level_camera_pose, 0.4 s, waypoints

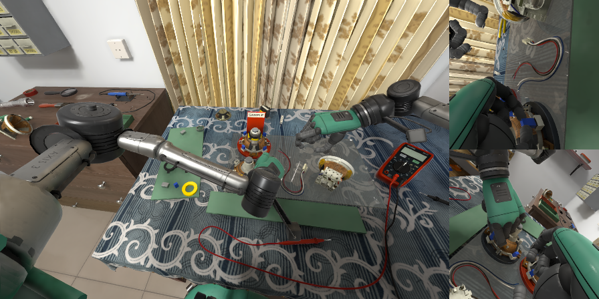R 210 367 323, -34 94 1, -94 -35 3, 22, tips 17 21 106, 17 73 108, 6 44 74, -10 40 66, -22 39 59. L 76 436 282, -31 85 43, -78 4 -62, 2, tips 19 -34 106, 19 -56 108, 7 -45 63, -10 -42 56, -22 -42 51. Base. Head 18 36. Camera 473, -5 73 68, 100 6 0
R553592331466594501406465503022t500500500i500500500m500500500r500500500l500500500 L519609321469585543422504438002t500500500i500500500m500500500r500500500l500500500 B500500500 E500500

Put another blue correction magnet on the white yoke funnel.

R553592331466594501406466503022i500501500l500500499 L519610321469585543422504438000t500491496i502510494
